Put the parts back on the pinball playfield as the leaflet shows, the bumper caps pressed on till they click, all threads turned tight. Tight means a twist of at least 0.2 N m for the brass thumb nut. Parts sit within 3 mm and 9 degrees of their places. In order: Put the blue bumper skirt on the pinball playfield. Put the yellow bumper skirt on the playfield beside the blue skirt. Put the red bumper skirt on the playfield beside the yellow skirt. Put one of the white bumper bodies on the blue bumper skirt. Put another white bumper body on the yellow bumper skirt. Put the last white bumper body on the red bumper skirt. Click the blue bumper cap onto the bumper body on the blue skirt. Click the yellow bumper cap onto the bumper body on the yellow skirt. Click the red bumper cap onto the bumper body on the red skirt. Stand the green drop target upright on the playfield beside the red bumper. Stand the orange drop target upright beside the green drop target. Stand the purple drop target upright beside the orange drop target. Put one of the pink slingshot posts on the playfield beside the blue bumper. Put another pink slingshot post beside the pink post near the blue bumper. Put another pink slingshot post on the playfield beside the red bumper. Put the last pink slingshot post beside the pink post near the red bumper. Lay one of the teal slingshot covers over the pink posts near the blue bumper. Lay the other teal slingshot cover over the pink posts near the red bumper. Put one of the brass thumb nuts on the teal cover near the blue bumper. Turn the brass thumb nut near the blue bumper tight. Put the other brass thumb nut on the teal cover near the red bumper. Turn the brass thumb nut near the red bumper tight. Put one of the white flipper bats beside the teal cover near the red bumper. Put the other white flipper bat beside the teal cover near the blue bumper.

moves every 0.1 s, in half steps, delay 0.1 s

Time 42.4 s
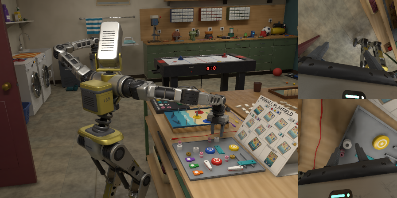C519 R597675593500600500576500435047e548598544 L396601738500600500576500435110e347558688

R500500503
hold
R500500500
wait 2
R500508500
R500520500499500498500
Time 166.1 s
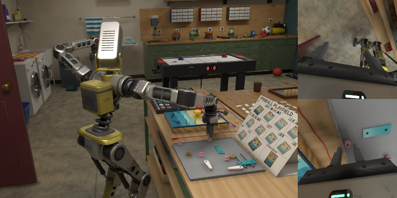C519 R586675591500600500515500401034e543598537 L397601738500600500576500435110e346558688

hold
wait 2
R501510502
R503520500
R502530499
R500536500
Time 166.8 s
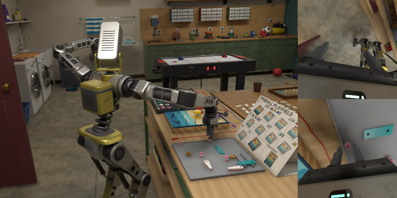C519 R586678591500600500515500401034e544599538 L397601738500600500576500435110e346558688

R500530500
R500516500
R500506500
hold
hold
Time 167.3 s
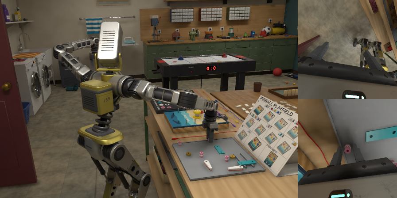C519 R586683592500600500515500401034e545601539 L396601738500600500576500435110e346558688

R500500500502500499476
hold
hold
hold
hold
R500500500500500500494
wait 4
R500486500
R498474507
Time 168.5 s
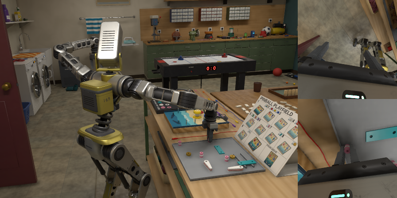C519 R586683591500600501515500401016e545600539 L396601738500600500576500435110e346558688

R492462531
R485456556
R478458579
R476464592
R474468599e531534558
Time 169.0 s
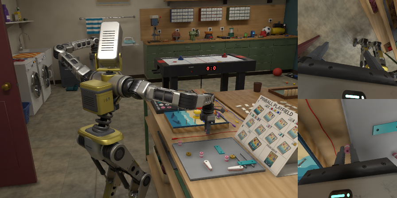C519 R583673602500600501515501401016e547603542 L396601738500600500576500435110e347558688

R474468599e531532566
R474466599
R473470594
R475474590
R477482581
